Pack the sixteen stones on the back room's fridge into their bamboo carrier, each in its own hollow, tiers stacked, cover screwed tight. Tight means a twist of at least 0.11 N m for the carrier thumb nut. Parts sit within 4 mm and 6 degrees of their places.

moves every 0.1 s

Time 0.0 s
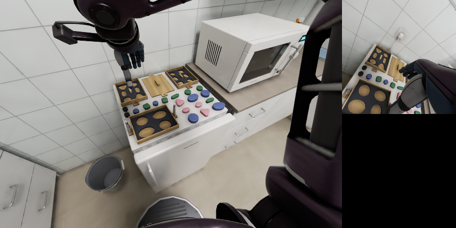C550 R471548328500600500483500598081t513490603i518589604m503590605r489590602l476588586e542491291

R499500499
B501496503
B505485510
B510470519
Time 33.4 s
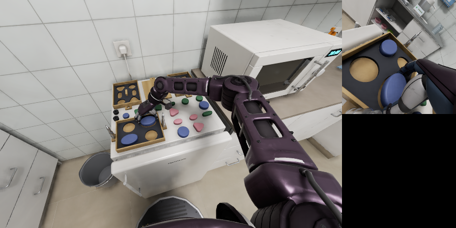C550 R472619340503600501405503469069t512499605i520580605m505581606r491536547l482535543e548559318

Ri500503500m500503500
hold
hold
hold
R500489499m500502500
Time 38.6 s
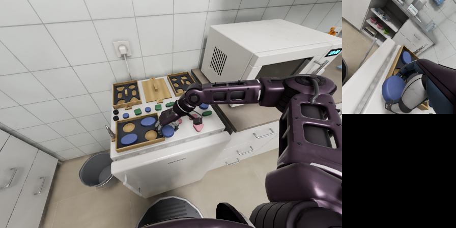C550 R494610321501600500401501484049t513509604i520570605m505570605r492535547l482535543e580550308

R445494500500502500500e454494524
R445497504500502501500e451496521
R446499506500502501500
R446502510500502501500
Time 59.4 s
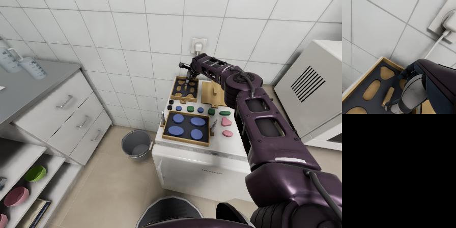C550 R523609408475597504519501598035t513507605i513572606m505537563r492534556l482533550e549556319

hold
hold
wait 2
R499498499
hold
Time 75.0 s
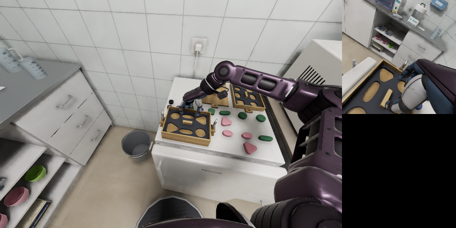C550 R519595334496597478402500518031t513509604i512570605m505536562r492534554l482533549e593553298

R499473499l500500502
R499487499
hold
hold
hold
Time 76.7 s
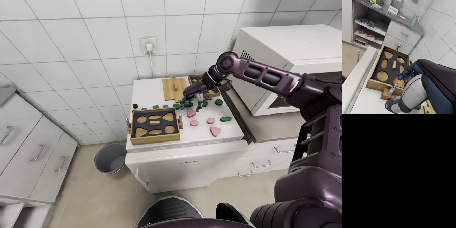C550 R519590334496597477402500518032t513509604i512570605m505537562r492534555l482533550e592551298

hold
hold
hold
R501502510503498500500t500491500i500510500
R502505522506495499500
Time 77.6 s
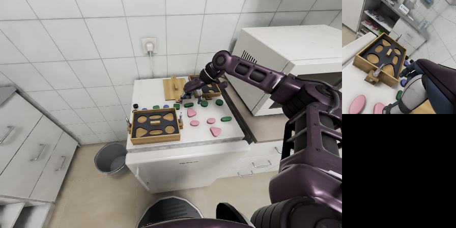C550 R521598351500600497400500498046t513499604i512579605m505537562r492534555l482533550e585555304

R507530541520481502500
R507529539519483502500e481515511
R505523531514488502500
R504515522509493501500
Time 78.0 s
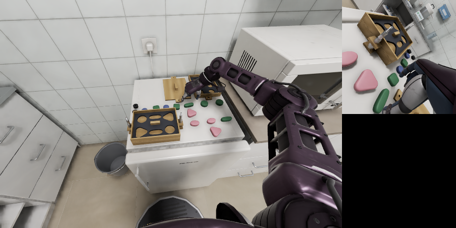C550 R524609367494598520403500475046t513499604i512579605m505537562r492534555l482533550e577561308

R502507511
R500502504502499500500
hold
R499499499
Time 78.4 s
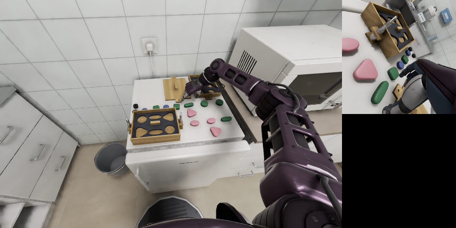C550 R524611371493597524404500472046t513499604i512579605m505537562r492534555l482533550e575563310

hold
hold
hold
R500498499
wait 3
R499508499
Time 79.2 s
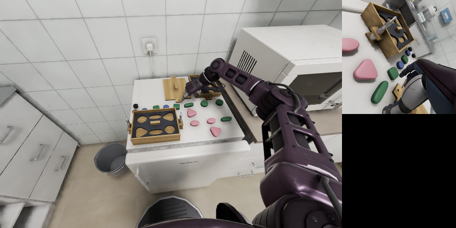C550 R525611371493597524404500472046t513499604i512579605m505537562r492534555l482533550e575562310

R499517499
R499523499
R499523499t500505500i500495500
R499519499
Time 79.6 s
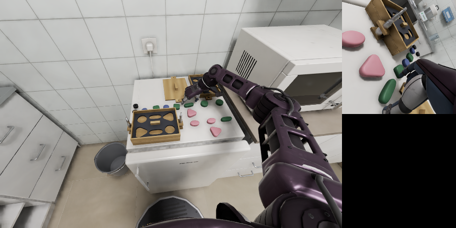C550 R524619371493597524404500472045t513500604i512578605m505537562r492534555l482533550e574567309

R499513499t500505500i500495500
Rt500504500i500495500
Rt500504500i500495500
Rt500504500i500495500
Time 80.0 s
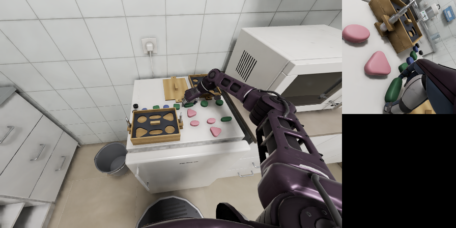C550 R524622371493597524404500472036t513506604i512572605m505537562r492534555l482533550e573568309

Rt500501500i500498500
Rt500506500i501493500m500500499r500500499l500500499
Rt500511500i501489500m500500497r500500497l501500498
Rt501512500i502488500
R499494498t501513499i501487499m500500497l501500498
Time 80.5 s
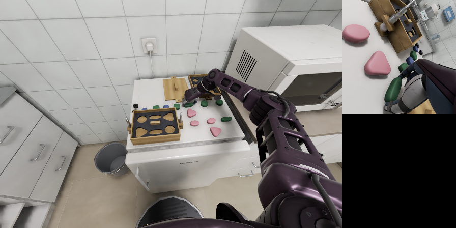C550 R524622371493597524404500472034t512507605i513570606m505537560r492534553l482533549e573568309

R497485497500501500500m500500497r500500498l501500498
R490474493r500500498e508485499
R479467487500502500500m500500497r500500498l500500498
R469466480500503500500
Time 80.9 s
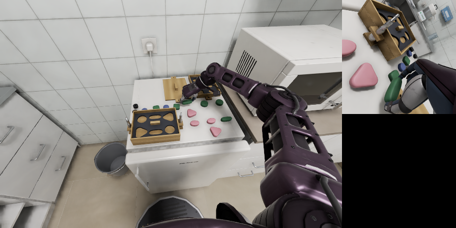C550 R519612368494597524403500474034t513507604i512570605m505537556r492534551l483533546e576564309

R462469476500504500500m500500498r500500498l500500498
R459476474500505500500m500500498r500500498
R456481473500505500500
R455485472500505500500e493487505
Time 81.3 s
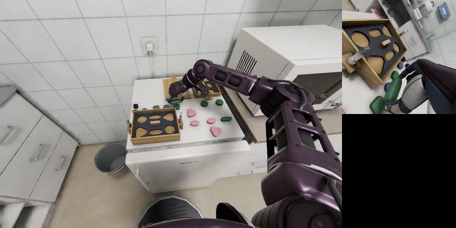C550 R503603358496597525402501481034t513507604i512570605m505537554r492533549l482533545e576559310

R454489471499505500500m500501499r500501499l500501499e487488508
R455496471499504501500e484490509
R456503473500504501500e481498509
R463508477e482500508
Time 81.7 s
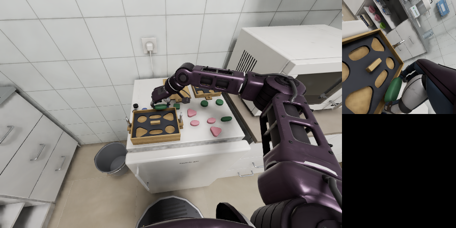C550 R485602347497597525401500487035t513507604i512570605m505538553r492534548l482534544e570555313

R473510483500502500500r500501499l500501499
R485510490
R494504495
hold
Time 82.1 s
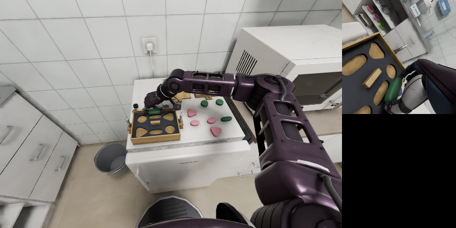C550 R480605343497597525401500488035t513507604i512570605m505538553r492535547l482535543e566555315

Rr499501500
hold
R499501499
R499509500500501500500
R499517500500502500500t501510500i501491500e500505499
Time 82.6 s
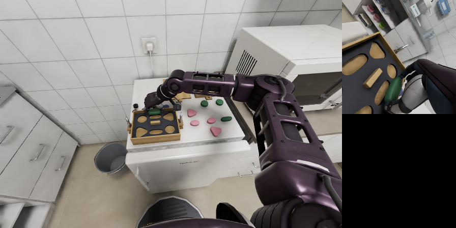C550 R480606344497597525401500488035t513507604i512570605m505538553r491536547l482535543e566556315

R500519500t500503500i500497500
R500514499t500499500i500501500
R499509498t500497500i500503500
R499502499t500496500i500504500
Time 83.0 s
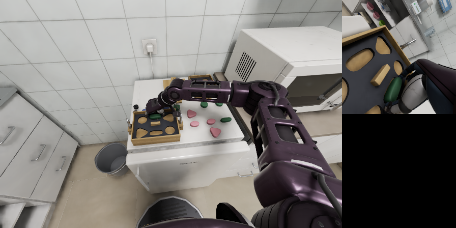C550 R480614344498597524401500490037t513505604i512572606m505538553r491536547l482535543e565560315

hold
hold
Ri500501500m500499504r500499503l500498502
R500494499i500501500m500500505l500498504
R500483499500501500500m500500505r501497504l501498505
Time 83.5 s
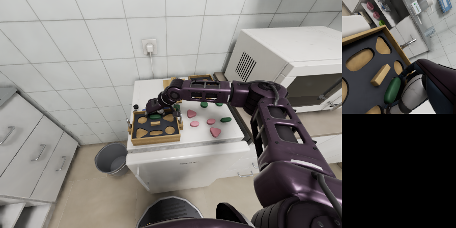C550 R480614344498597524401500490042t513502604i512575606m505537556r491535549l482533545e565560315

R508472499499504500500t500512500i500489500m500500506r500499506l501500505
R521465500497509500500i500489500
R535468500494515500500t500511500i500490500
R546475501493520500500t500503500i500495500l500500501
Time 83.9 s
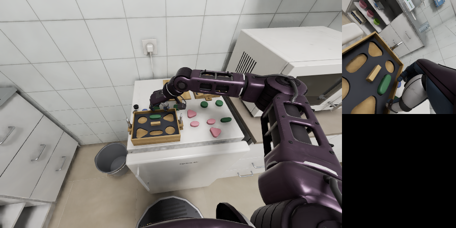C550 R486603344499598522400500498027t513511605i512566606m505537562r491534555l482533549e573554312

R552484501492523501500t500501500e541489477
R555492502491525502500t500502500e540493472
R556497502491527503500t500500499i500498500e540496469
R556501502490528503500t500505499i501493498m500500499r500500499l500500499
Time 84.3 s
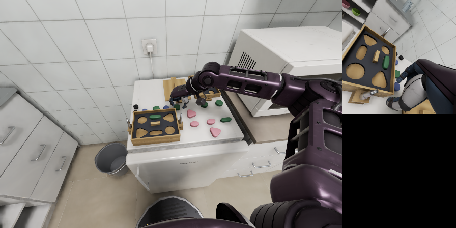C550 R510598345502600508407499536023t513514604i512563606m505537562r491534555l482533550e589551301

R556504501491528504500t500502500i500499500m500500501r501500500l501500500
R556507501491529505500i500501500m500500501
R557509501492530506500m500500501r500500501
R556511502493529507500
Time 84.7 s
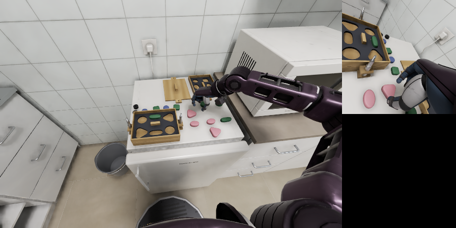C550 R533600345495600496428500570020t513516604i513562605m505537563r492534555l483533550e602552287

R556512502494527507500
R555514501495525507500
R554517500496523507500
R551519500497520506500
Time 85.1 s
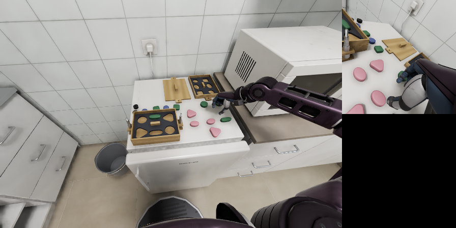C550 R553605346484598492454500589020t513516604i513562605m505537563r492534556l483533550e610553273

R544518501498516505500
R533514501499511503500
R520510500499506501500
R508504500500503500500
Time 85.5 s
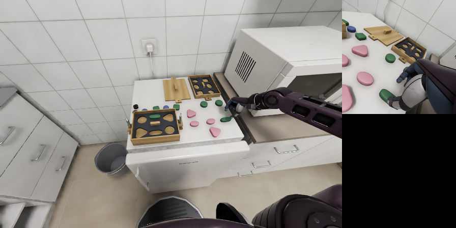C550 R570612347476597493474500596020t513516604i513562605m505537563r492534556l483533550e612554267

hold
hold
R498500499
R498501499
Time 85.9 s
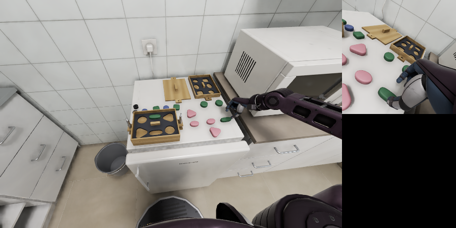C550 R570612347476597494475500597020t513516604i513562605m505537563r492534556l483533550e612554267

R499508500
R499516500
R498522500
R498524500t500505500i500495500
